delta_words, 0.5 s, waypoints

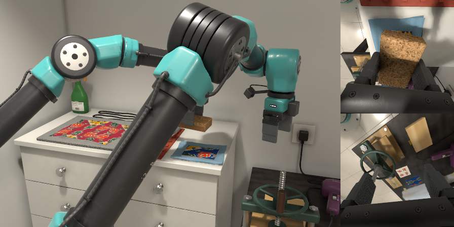R 296 337 854, 0 100 -1, 62 1 79, 94. L 73 360 1039, -1 100 0, 48 0 88, 61. Camera 485, 0 31 95, 100 1 0

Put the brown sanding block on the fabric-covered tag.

R right 0 L right 24 down 76 near 9 ccw 8 close 14
